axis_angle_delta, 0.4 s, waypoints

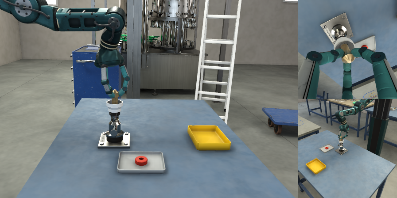R 645 -77 182, 15 -21 -97, 53 -81 25, 20, tips 0 -18 151, 16 9 151, -16 9 151. Base. Camera 636 -930 416, 14 95 -28, 99 -14 3

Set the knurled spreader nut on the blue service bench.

position: 0.0 -0.2 0.2; rotation: -0.05 0.02 1.00 16.2; gripper: 3.7; thumb: 0.0 3.6 -2.6; index: -4.3 -2.5 -4.4; middle: 4.3 -2.5 -4.4
base: 0.0 0.0 0.0
